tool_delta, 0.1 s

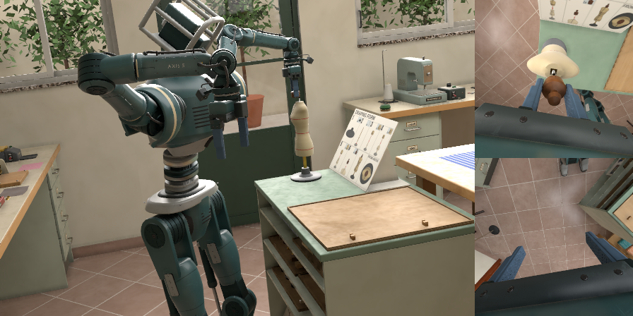R -44 297 1334, 0 100 0, 47 0 88, 110. L 214 329 2409, 1 100 1, 10 0 -99, 38. Base. Camera 714, -3 24 97, 99 11 0

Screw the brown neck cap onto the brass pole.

R500500500 L504499500500500500462 B500500500
